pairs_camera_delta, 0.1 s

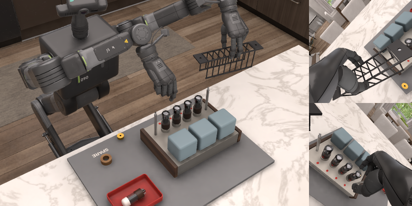R 36 -31 1327, 1 74 67, 69 48 -54, 29, tips 15 17 124, 15 77 126, 6 43 74, -10 41 64, -22 39 58. L 267 -189 1392, 0 74 67, -39 -62 68, 48, tips 14 -15 124, 23 -78 126, 6 -78 126, -10 -43 56, -22 -42 51. Base. Camera 1076, -1 -74 -67

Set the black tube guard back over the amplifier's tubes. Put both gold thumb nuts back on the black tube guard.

R: position x=-54 y=+0 z=+2 rotation rx=+0.5 ry=-1.3 rz=-0.8 grip=+1 thumb thumb_x=+0 thumb_y=-1 thumb_z=+0 index index_x=+1 index_y=-1 index_z=+0 middle middle_x=+0 middle_y=+0 middle_z=+0 ring ring_x=+0 ring_y=-1 ring_z=+1 little little_x=+0 little_y=+0 little_z=+1 | L: position x=-31 y=+17 z=-21 rotation rx=+0.2 ry=-1.2 rz=-1.7 grip=-15 thumb thumb_x=+2 thumb_y=-30 thumb_z=-7 index index_x=-1 index_y=+16 index_z=-3 middle middle_x=+0 middle_y=+14 middle_z=-4 ring ring_x=+0 ring_y=+1 ring_z=+0 little little_x=+1 little_y=+0 little_z=+1 | base forward=+0 left=+0 turn_left=+0.0
